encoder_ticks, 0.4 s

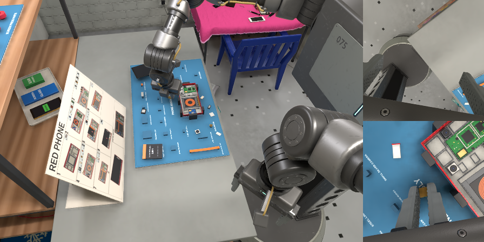R joints 94 30 -132 89 -69 4 88, 497 -376 31, -16 -27 -95, -86 51 0, 13. L joints 124 27 -117 133 -62 15 -132, 402 190 245, 0 0 -100, 59 -81 0, 110. Torso joints 755. Base. Camera 623 349 836, -14 -58 -80, -97 23 0
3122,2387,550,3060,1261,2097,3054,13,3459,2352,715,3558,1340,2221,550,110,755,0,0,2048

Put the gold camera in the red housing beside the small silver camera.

3088,2659,672,3178,1469,2035,2895,8,3462,2353,715,3558,1340,2223,549,110,754,0,0,2048
